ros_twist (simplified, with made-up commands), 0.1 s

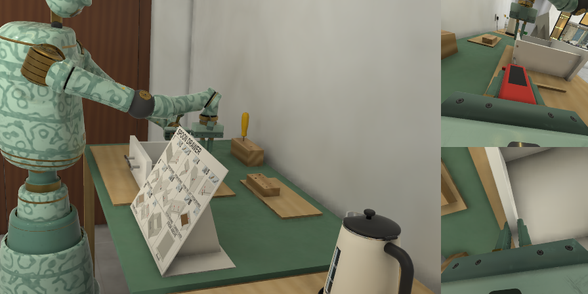R 591 -65 97, -3 -2 -100, -98 -20 3, 14. L 527 226 61, 21 -97 -13, -98 -21 2, 42. Base. Camera 378 -1789 644, 15 95 -28, 99 -13 7

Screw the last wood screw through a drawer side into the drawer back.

right_twist: {linear: {x: 0.000, y: 0.000, z: 0.000}, angular: {x: 0.00, y: 0.00, z: 0.00}}
right_gripper: {position: 0.001}
left_twist: {linear: {x: 0.005, y: -0.006, z: 0.003}, angular: {x: 0.00, y: 0.00, z: 0.00}}
left_gripper: {position: 0.032}
cmd_vel: {linear: {x: 0.000, y: 0.000}, angular: {z: 0.00}}
